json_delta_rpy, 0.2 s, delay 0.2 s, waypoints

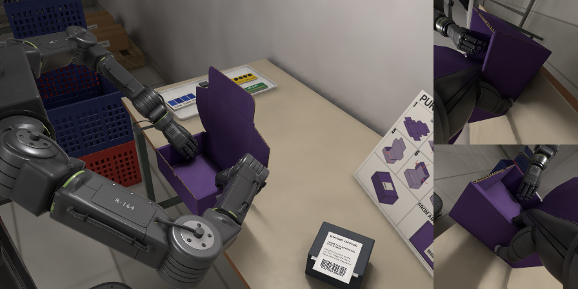R 491 -129 32, 10 7 -99, -6 100 7, 21, tips 14 24 103, 18 58 105, 3 58 105, -10 57 102, -23 55 92. L 478 110 21, 45 9 -89, -10 99 5, 5, tips 11 -32 103, 17 -49 104, 4 -50 104, -11 -50 102, -23 -50 92. Base. Camera 126 -819 802, 35 72 -60, 89 -46 -3

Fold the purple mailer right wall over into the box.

{"right": {"position": {"x": 4.9, "y": -5.3, "z": -9.8}, "rotation": {"roll": -2.2, "pitch": 1.9, "yaw": -0.3}, "grip": 0.10, "thumb": {"thumb_x": -0.6, "thumb_y": 8.1, "thumb_z": -2.0}, "index": {"index_x": 0.0, "index_y": -5.8, "index_z": -1.0}, "middle": {"middle_x": 0.0, "middle_y": -4.2, "middle_z": -1.1}, "ring": {"ring_x": 0.0, "ring_y": -1.2, "ring_z": 0.0}, "little": {"little_x": 0.0, "little_y": -0.9, "little_z": 0.0}}, "left": {"position": {"x": 1.8, "y": 1.8, "z": -4.5}, "rotation": {"roll": -0.4, "pitch": -0.8, "yaw": -0.3}, "grip": 0.01, "thumb": {"thumb_x": 2.1, "thumb_y": -13.0, "thumb_z": -5.0}, "index": {"index_x": 0.6, "index_y": 4.3, "index_z": -1.1}, "middle": {"middle_x": 0.1, "middle_y": 2.7, "middle_z": -1.1}, "ring": {"ring_x": 0.3, "ring_y": 1.1, "ring_z": -0.9}, "little": {"little_x": 0.1, "little_y": 0.2, "little_z": 0.0}}, "base": {"forward": 0.0, "left": -0.1, "turn_left": -0.1}}
